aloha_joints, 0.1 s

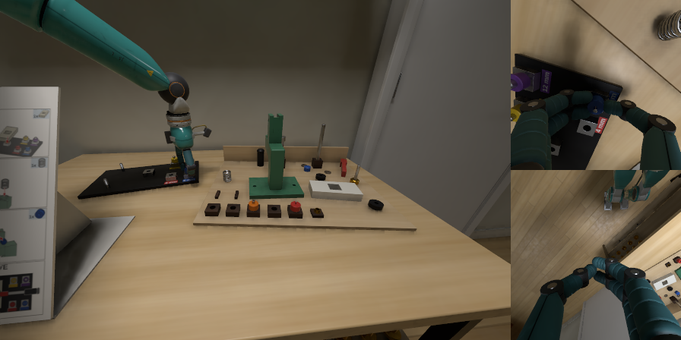R joints 98 92 -53 126 119 -102 -28, 332 -273 336, 0 1 -100, 0 100 1, 0, tips 0 -7 145, 12 3 146, -12 3 146. L joints 81 89 -99 90 -83 55 -95, 434 504 27, 2 5 -100, -37 -93 -6, 13, tips 0 17 129, 12 -13 131, -12 -14 131. Torso joints 465. Base. Head 37 26. Camera 180 55 265, 72 54 -44, 60 -80 0
[1.412, 1.546, -1.728, 1.573, -1.447, 0.956, -1.654, 0.11, 0.000, 0.017, 0.129, 0.012, -0.013, 0.131, -0.012, -0.014, 0.131, 1.717, 1.599, -0.933, 2.194, 2.069, -1.777, -0.485, 0.00, 0.000, -0.007, 0.145, 0.012, 0.003, 0.146, -0.012, 0.003, 0.146, 0.465, 0.000, 0.000, 0.000, 0.644, 0.454]

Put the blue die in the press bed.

[1.412, 1.547, -1.727, 1.572, -1.446, 0.957, -1.655, 0.11, 0.000, 0.018, 0.129, 0.012, -0.014, 0.130, -0.012, -0.015, 0.131, 1.718, 1.599, -0.932, 2.193, 2.070, -1.778, -0.485, 0.00, 0.000, -0.006, 0.145, 0.012, 0.002, 0.146, -0.012, 0.002, 0.146, 0.465, 0.000, 0.000, 0.000, 0.644, 0.454]
